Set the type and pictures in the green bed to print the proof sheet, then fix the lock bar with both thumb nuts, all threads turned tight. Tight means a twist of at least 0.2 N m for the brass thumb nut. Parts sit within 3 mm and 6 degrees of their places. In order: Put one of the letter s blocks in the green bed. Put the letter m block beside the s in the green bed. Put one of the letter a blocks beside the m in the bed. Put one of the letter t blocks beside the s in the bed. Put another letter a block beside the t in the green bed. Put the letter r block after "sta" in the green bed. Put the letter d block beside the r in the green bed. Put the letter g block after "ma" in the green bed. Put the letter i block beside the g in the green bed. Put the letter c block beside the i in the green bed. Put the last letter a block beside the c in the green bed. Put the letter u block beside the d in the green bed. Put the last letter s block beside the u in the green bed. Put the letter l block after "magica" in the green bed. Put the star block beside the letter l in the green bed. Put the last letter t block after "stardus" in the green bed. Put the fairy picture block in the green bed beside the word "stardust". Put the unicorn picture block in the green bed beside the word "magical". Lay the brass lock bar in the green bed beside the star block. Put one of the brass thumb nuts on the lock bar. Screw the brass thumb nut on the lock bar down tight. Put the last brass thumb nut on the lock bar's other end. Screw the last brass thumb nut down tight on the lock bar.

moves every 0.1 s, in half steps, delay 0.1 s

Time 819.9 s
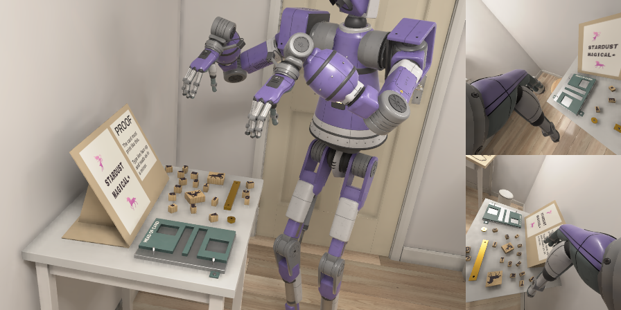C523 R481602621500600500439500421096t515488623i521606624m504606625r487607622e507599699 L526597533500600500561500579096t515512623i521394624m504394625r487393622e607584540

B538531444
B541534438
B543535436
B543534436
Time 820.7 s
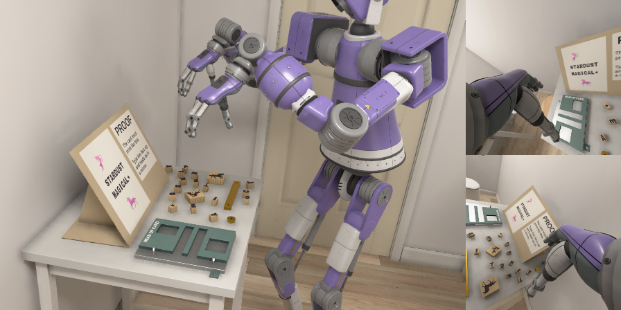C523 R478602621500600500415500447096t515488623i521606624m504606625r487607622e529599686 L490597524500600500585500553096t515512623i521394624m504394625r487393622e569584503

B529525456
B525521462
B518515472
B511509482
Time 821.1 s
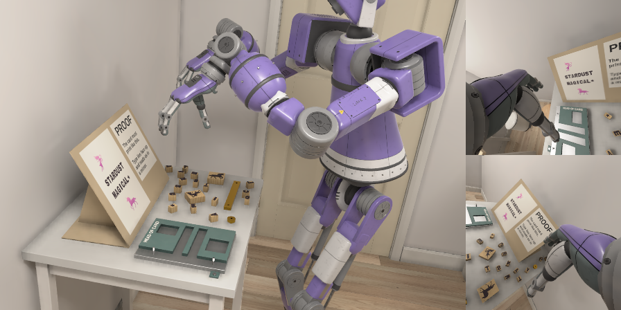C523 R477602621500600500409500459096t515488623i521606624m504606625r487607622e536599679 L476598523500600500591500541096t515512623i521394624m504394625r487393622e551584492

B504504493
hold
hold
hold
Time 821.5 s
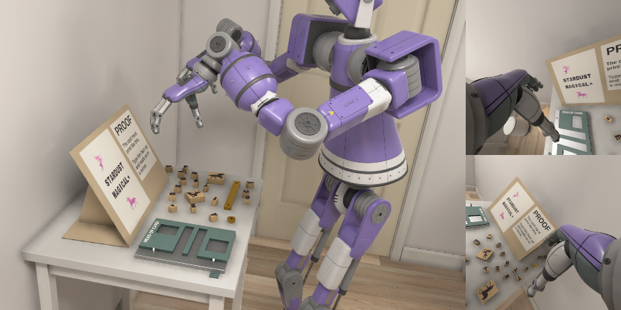C523 R477602622500600500408500462096t515488623i521606624m504606625r487607622e538599677 L473597524500600500592500538096t515512623i521394624m504394625r487393622e547584490

hold
R498502499 L498504499
R500518500501500498500e501504507 L500520500501500498500e495534511
R500538500502500496500e501514512 L500544500502500496500e486574520
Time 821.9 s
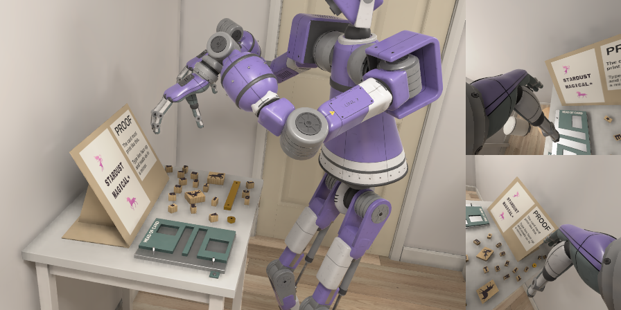C523 R477602622500600500408500462096t515488623i521606624m504606625r487607622e538599677 L473598524500600500592500538096t515512623i521394624m504394625r487393622e547584490

R500552500e501530512 L500560500e479598525
R500548500e502538510 L498550499e477596524
R502540501e498538508 L499534502e475584528
R500526500499500502500e493534505 L502518501498500504500e472572529
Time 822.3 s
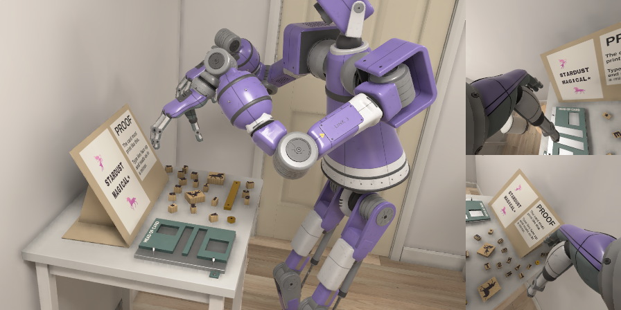C523 R477612622502600501408502462096t515488623i521606624m504606625r487607622e538604680 L473608523502600501592498538096t515512623i521394624m504394625r487393622e544602494

R500506500498500504500e493520505 L502500501e479544525
Re498504504 Le490514515
L500492500497500501500
hold
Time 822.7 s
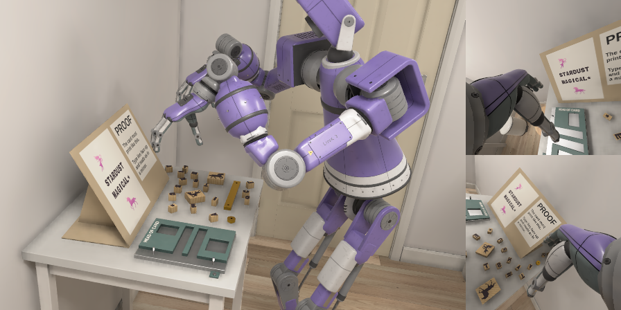C523 R477615622500600500408500462096t515488623i521606624m504606625r487607622e537608681 L473609524500600501592500538096t515512623i521394624m504394625r487393622e540612499

hold
hold
Ri499500500m500496500
Ri497500500m500476497r500484501
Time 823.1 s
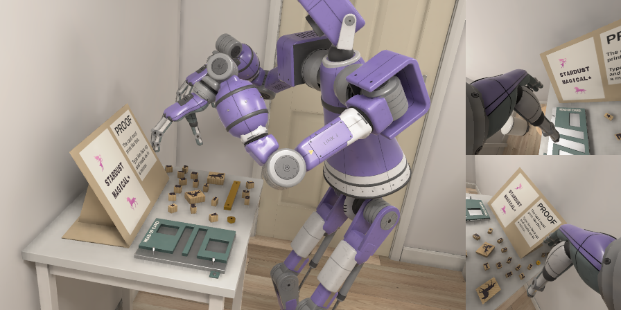C523 R477615622500600500408500462096t515488623i521606624m504606625r487607622e537608681 L473610524500600500592500538096t515512623i521394624m504394625r487393622e540611499

Ri496500500m501449480r500456492
Ri495500500m502445456r502438465
Rm502466456r503452448
Rm501488473r502478457
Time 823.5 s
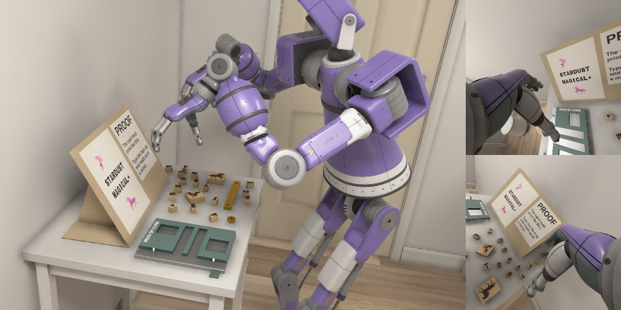C523 R477615622500600500408500462074t515488623i516605624m505549594r488550601e537608681 L473610524500600500592500538096t515512623i521394624m504394625r487393622e540611499

hold
Rm500499495r500499493
Rr500501496
R495502502t500504501i500491502 L501498494500498500500e501492485
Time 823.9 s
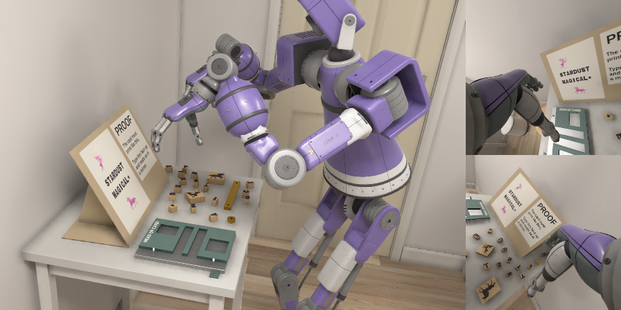C523 R477615622500600500408500462072t515488623i515605624m506544576r490539568e537608681 L473610524500600500592500538096t515512623i521394624m504394625r487393622e540611499

R476512508502496501500t500509502i500485502 L509492473500488500500e507468450
R454524515505490503500t500511501i500484501 L519482445500476500500e516440414
R426542523509484504500t500513500i500488500 L533472411502462501500e531410384
R408554528513480506500t500510500i500489500 L545468391502456501500e549400379
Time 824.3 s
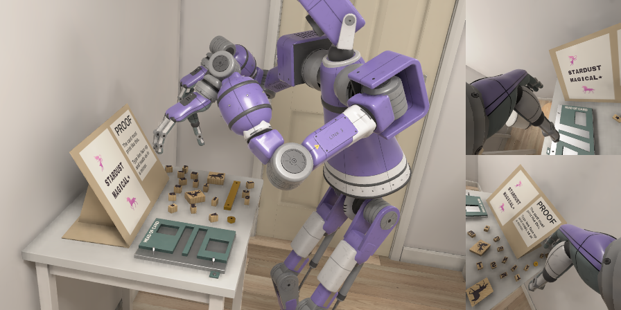C523 R470618624499600503410500457054t515498625i515589626m506544574r490540566e537608681 L476607516500600499587500549096t515512623i521394624m504394625r487393622e542605489

R400562531512476508500t500511500i500488500 L558464379501454498500e564404389
R399564528513474511500t500512500i500488500 L568466382501460498500e575420408
R400568526513472511500t500511500i500494500 L579470390501466498500e587440420
R402572523512468512500t500510500i500495500 L587470396500474500500e603442428
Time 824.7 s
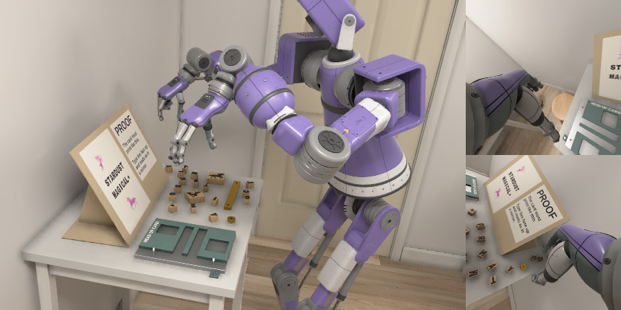C523 R450631631493599511418501442033t515512625i515575626m506544574r490540566e532604680 L488601492500600500568500573096t515512623i521394624m504394625r487393622e554586467

R405576520511464514500t500505500i500498500 L597472408500486500500e622436434
R411580514511460514500t500509499i501486498m500500499r500500499 L606474421e638438443
R416588507513456515500t500501500i500498500m500499500r501500500 L615480434501508498500e650458459
R422588499510454516500t500504499i500496499 L622478447501518498500
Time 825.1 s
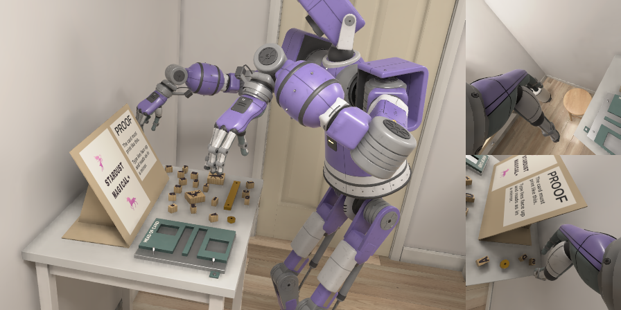C523 R430648635482597515437501422019t515521624i516567625m506544573r490540566e522607673 L509595473499600500562501579096t515512623i521394624m504394625r487393622e579574453

R432588493507452517500t500501500i499505500m500500501 L627480460501528498500
R444584488507452517500t500501500i499503500 L634484473501538498500
R463564484505462512500r499500500 L634488486501548498500
R480542486503474508500 L635492498501552498500
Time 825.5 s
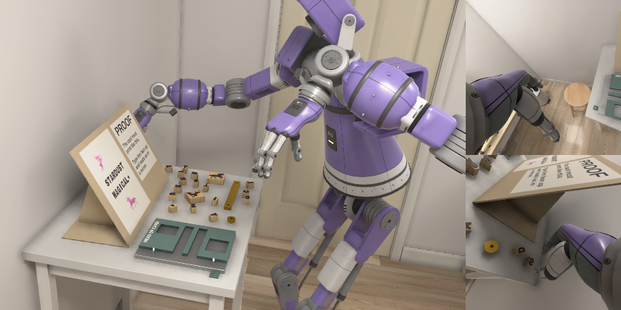C523 R416665633467594512466500406019t515523624i515570625m506543574r491540566e511612658 L536592466500600500578500563096t515512623i521394624m504394625r487393622e616569451

R491520491 L628496508501554498500
R496506498501496503500 L613498511500552500500e640498605
L581500511499542502500
L552502508500530500500
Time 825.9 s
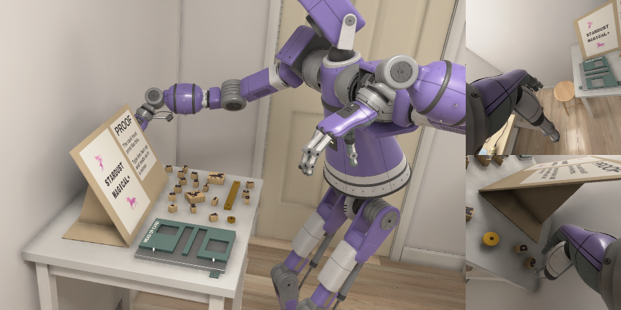C523 R414669632464593510474500403020t515522624i515571625m506544574r490540566e507613651 L561591468500600500595500531096t515512623i521394624m504394625r487393622e653564470

L523502503
hold
hold
L500500500500500500500
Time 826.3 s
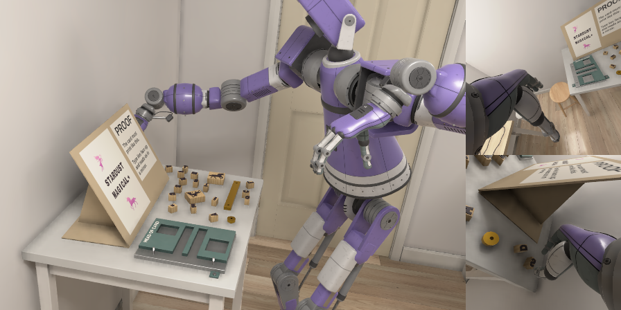C523 R414669632464593510474500403020t515522624i515571625m506544574r490540566e507613652 L565591469500600500598500522096t515512623i521394624m504394625r487393622e660566477

hold
R502506501
R503520504
R502534505500502500500
R500532504
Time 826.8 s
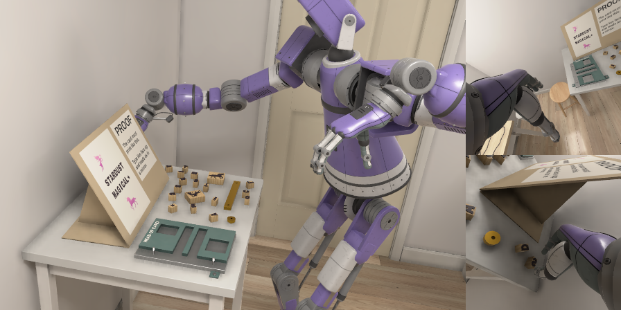C523 R414670632464593510474500403020t515522624i515571625m506544574r490540566e507613651 L566591469500600500598500522096t515512623i521394624m504394625r487393622e660566477

R501524503t500504500i500497500
R500514500t500505500i500496500
R500508500i500496500
Rt500504500i500496500
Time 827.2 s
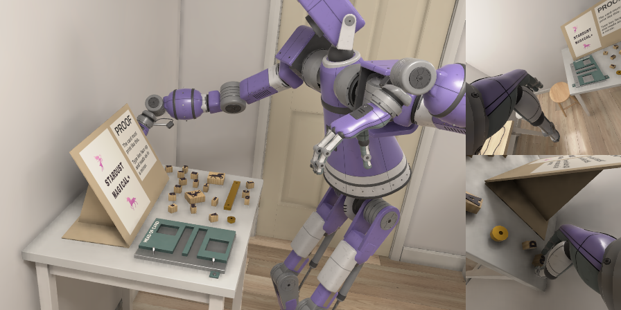C523 R415676633464593510473500404016t515525624i515569625m506544574r490540566e506614649 L566591469500600500598500522096t515512623i521394624m504394625r487393622e660566477

Rt500504500i500496500
Ri500496500
Rt500499500i500499500
R500498500t500503499i501496499m500500499
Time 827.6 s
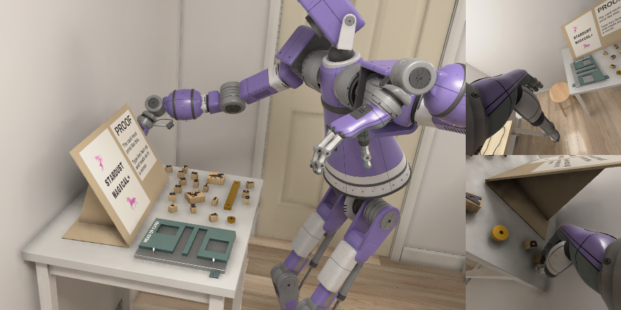C523 R415676633464593510473500404011t515529624i515566626m506543574r490540566e506614649 L566591469500600500598500522096t515512623i521394624m504394625r487393622e660566477

R500490500t500508498i501492498m500500497r500500497
R500478500t501512497i501490497
R500464500m500500497r500500497
R508458502500496500500t501511497i501490497m500500497r500500497
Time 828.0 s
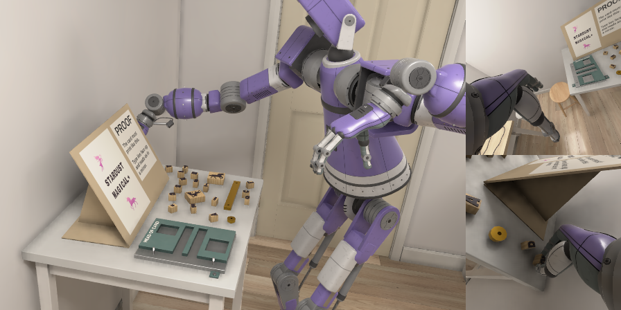C523 R414674633464593510473500404009t515530624i515564625m506544572r490540564e507614650 L566591469500600500598500522096t515512623i521394624m504394625r487393622e660566477

R530466504500482500500m500500497
R558480504500466500500m500500497r500500497
R592484503498446499500m500500497r500501497 L500500500
R619482499499428497500
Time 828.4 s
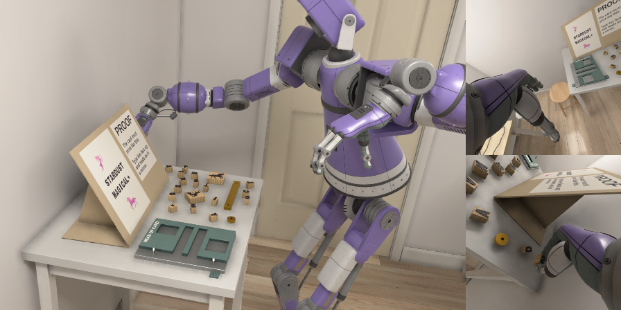C523 R420667633462592506485500401009t515530624i515564625m506544569r490540561e511613657 L566591468500600500598500522096t515512623i521394624m504394625r487393622e660566477

R630480486498420499500m500500497r500501497
R627484469498420499500
R618488451499426497500m500500497r500501498
R610492436501430498500
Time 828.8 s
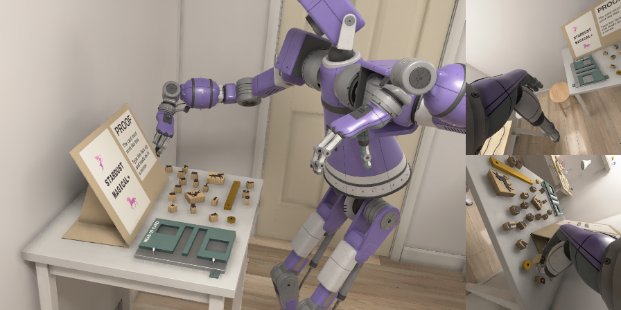C523 R446663630464592486537501407009t515530624i515564625m506544565r490542557e522613668 L566591469500600500598500522096t515512623i521394624m504394625r487393622e660566477

R600494420499434497500
R590496404499438497500m500501499r500501499
R573496393499446497500
R560498384498454499500
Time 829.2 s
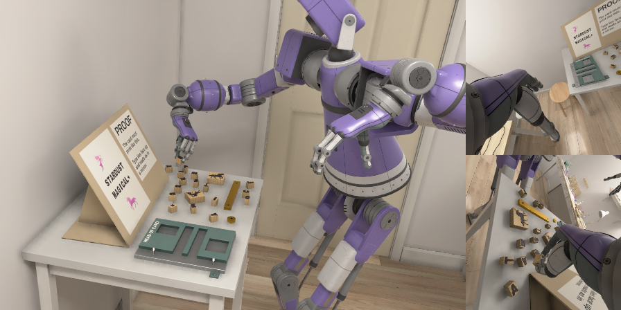C523 R467662613475593473575501434009t515530624i515564625m506544563r490543556e524614669 L566591469500600500598500522096t515512623i521394624m504394625r487393622e660566477

R548498376498460499500
R539500372498466499500
R530500372498472499500
R525502369498476499500
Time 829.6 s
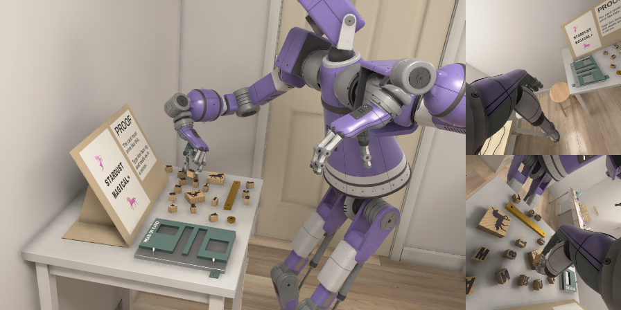C523 R478662588484593466591501459009t515530624i515564625m506545563r490543555e518621656 L566591468500600500598500522096t515512623i521394624m504394625r487393622e660566477

R518504370500478500500
R513506366500480500500
R508506368500484500500
R503508372500488500500
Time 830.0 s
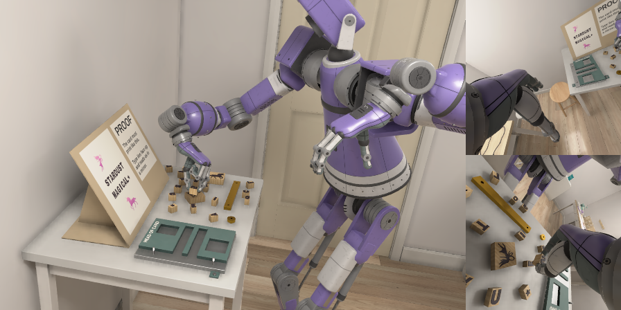C523 R482663560491593464597500475009t515530624i515564625m506545563r490543555e510625633 L566591469500600500598500522096t515512623i521394624m504394625r487393622e660566477

R501510377499490502500
R500510393499492502500
R500508420499494502500
R498504450
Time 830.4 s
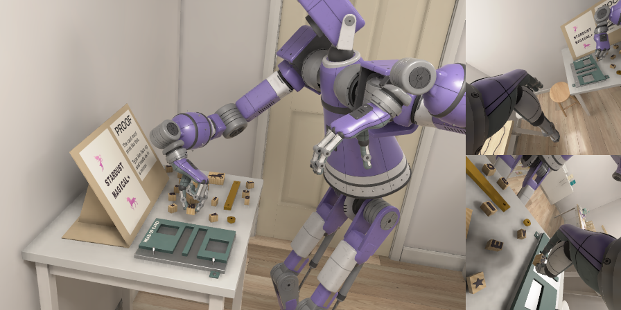C523 R483665535494593464599500483009t515530624i515564625m506545563r490543555e505623610 L566591468500600500598500522096t515512623i521394624m504394625r487393622e660566477

R498502477 L500500500
R498500495500500500500
hold
hold
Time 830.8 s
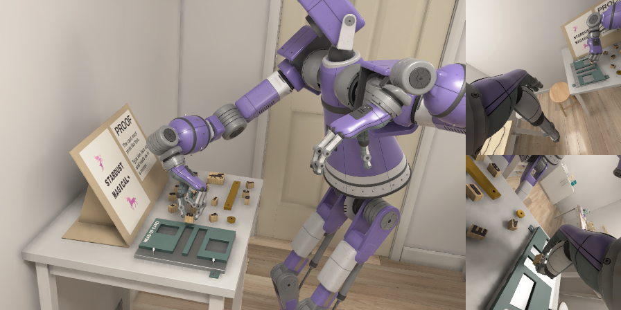C523 R483665528494593463599500484009t515530624i515564625m506545563r490543555e505621603 L566591468500600500598500522096t515512623i521394624m504394625r487393622e660566477

R500516500498498499500
R499530502
R501534503500498500500
R499526502
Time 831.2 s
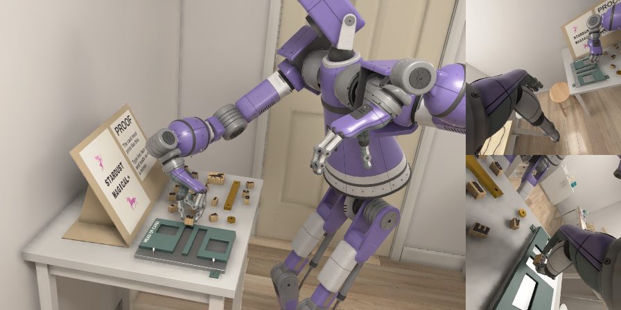C523 R483668528495593463599499485009t515530624i515564625m506545563r490543555e505621602 L566591468500600500598500522096t515512623i521394624m504394625r487393622e660566477

R500520500
R501514503
R501508503
R500504504
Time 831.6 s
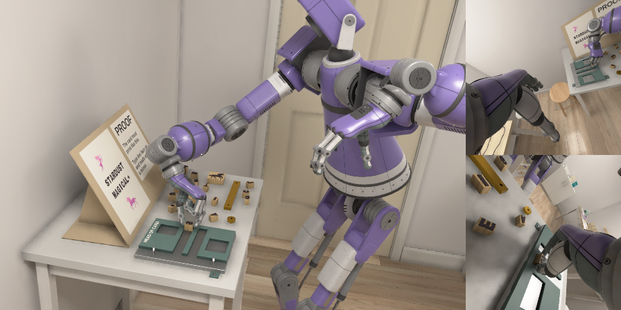C523 R483673529495593463599500486009t515530624i515564625m506545563r490543555e506622602 L566591468500600500598500522096t515512623i521394624m504394625r487393622e660566477

hold
hold
hold
R500502500t501505499i501495499
Rt501500500i500499500
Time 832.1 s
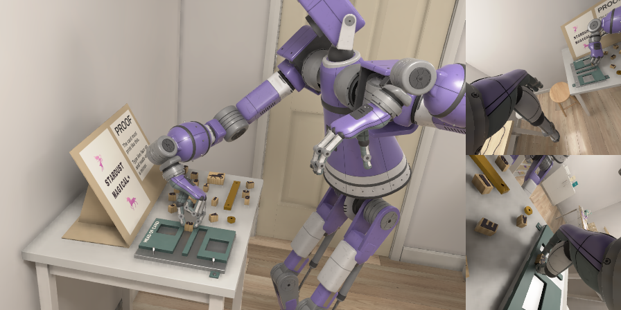C523 R483673529495593463599500486009t515530624i515564625m506545563r490543555e506622602 L566591468500600500598500522096t515512623i521394624m504394625r487393622e660566477

Rt500499500i500501500
R502500501t500498500i500502500
R500498500t500498500i500502500
R500492500t500498500i500502500
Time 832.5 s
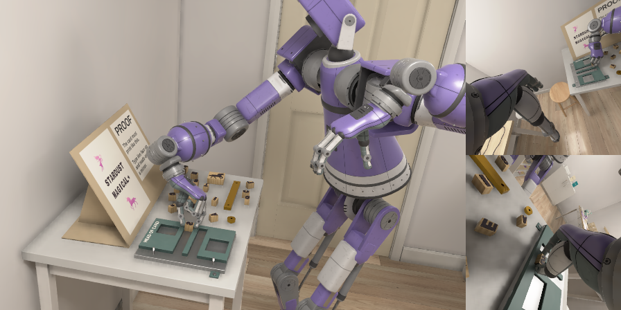C523 R483673529495593463599500486012t515528624i515566625m506545563r490543555e506622602 L566591468500600500598500522096t515512623i521394624m504394625r487393622e660566477

R500482500t500498500i500501500m500500501r500499501
R501476503500502500500t500497500i500502500m500499505r500499505
R499478515502516501500t500496500i500503500m500499506r500497506
R500486531503534499500i500503500m500500506r500497507
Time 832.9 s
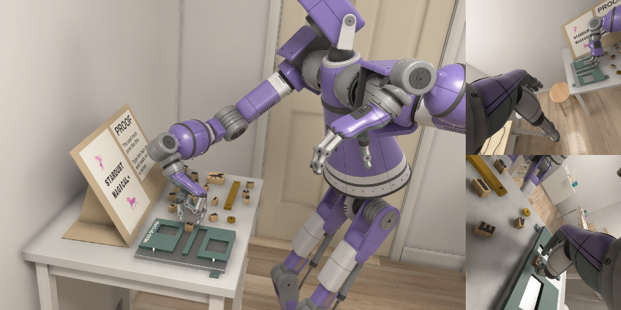C523 R483670529494593463599500485015t515526624i515568625m506544564r490542557e506622603 L566591468500600500598500522096t515512623i521394624m504394625r487393622e660566477

R499490555506560496500i500502500m500498504r500499505
R499490573509580496500m500499504r500500504
R498490584508592493500m500499503
R498492584506594492500r500500502
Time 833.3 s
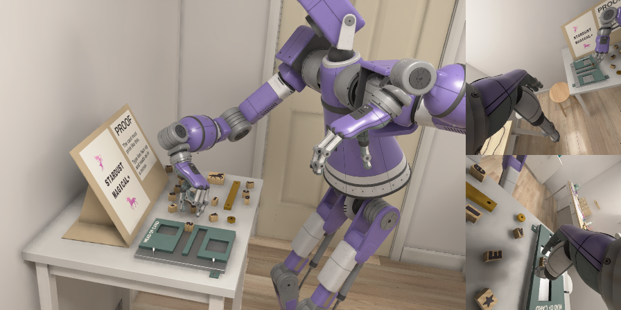C523 R482667540483594472586501448019t515523624i515571625m507542571r490540564e511629620 L565591468500600500598500522096t515512623i521394624m504394625r487393622e660566477

R497494583507592490500m500501502
R496496581505592489500
R495498582504594488500
R495498582501592489500
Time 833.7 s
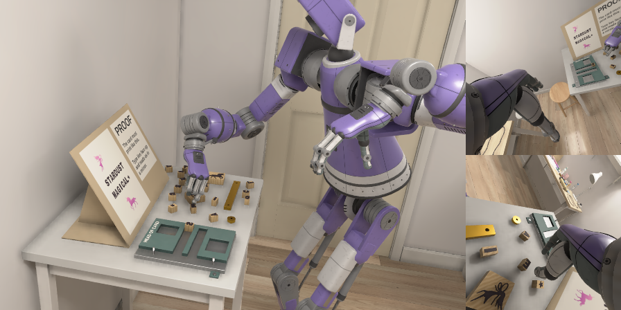C523 R481666558476597492535500406019t515523624i515571625m507543573r490540566e524634641 L566591468500600500598500522096t515512623i521394624m504394625r487393622e660566477

R494498584499592488500e577516543
R492500583499592488500e581520527
R493502581496592489500e580522511
R492502583496592491500e578522501
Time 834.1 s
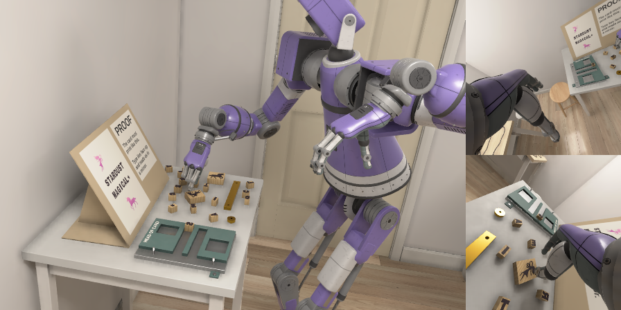C523 R480666576483598505469500405020t515523624i515571625m507543574r490540566e540637651 L566591468500600500598500522096t515512623i521394624m504394625r487393622e660566477

R493504586494594490500e578524487
R493504586493590492500e571524473
R495506587492592494500
R495508587492592494500
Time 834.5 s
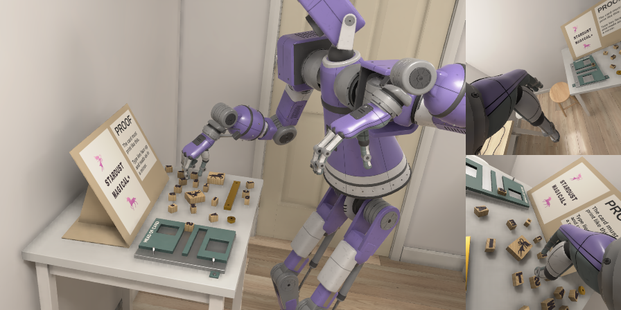C523 R479666594494600507418499443020t515523624i515571625m507543574r490540566e555641650 L566591468500600500598500522096t515512623i521394624m504394625r487393622e660566477

R494510580493586496500
R495514573492580498500
R498512557494562499500
R500510536496540498500e508504484
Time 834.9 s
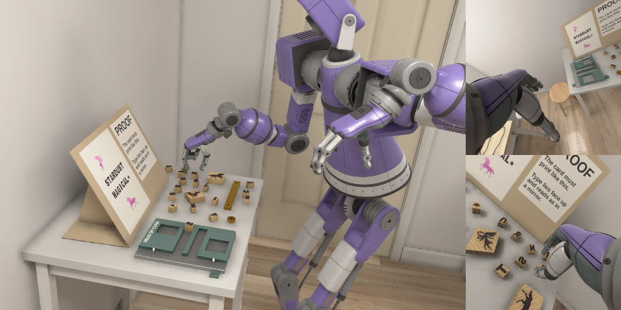C523 R478667611499600502400499503020t515523624i515571625m507543574r490540566e566645640 L566591468500600500598500522096t515512623i521394624m504394625r487393622e660566477

R501508516499522497500e498500499
R500504504
hold
hold
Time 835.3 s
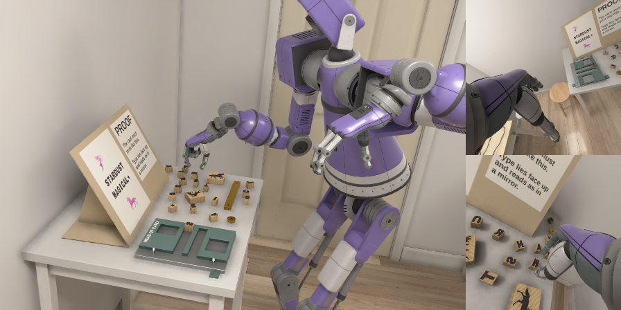C523 R478668616500600500403500522020t515523624i515571625m507543574r490540566e567646638 L565591468500600500598500522096t515512623i521394624m504394625r487393622e660566477

hold
R500516500500498500500
R500532500
R500536500
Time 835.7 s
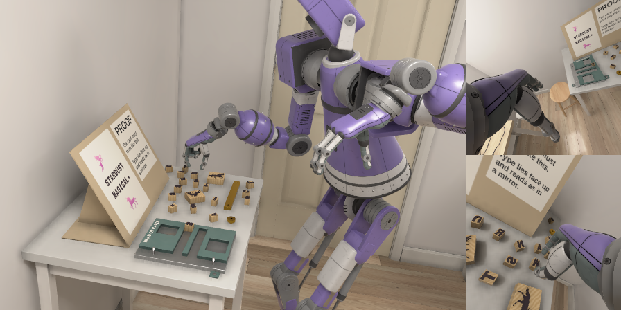C523 R478669616500600500402500522020t515523624i515571625m507543574r490540566e567646639 L566591468500600500598500522096t515512623i521394624m504394625r487393622e660566477

R500528500t500502500i500497500
R500516500t500504500i500495500
R500508500i500495500
Rt500504500i500495500
